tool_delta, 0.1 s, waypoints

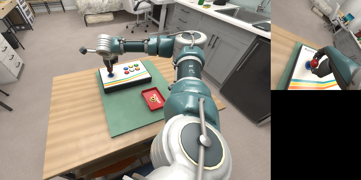R -151 444 576, -1 100 -1, -8 1 100, 27, tips 13 25 124, 24 68 125, 6 66 125, -10 42 56, -22 42 51. Head -56 47. Camera 558, 0 74 68, 100 0 0

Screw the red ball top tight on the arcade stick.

R501501500499500579485t504514497i499494499m500495498r500500500l500500500 E501500
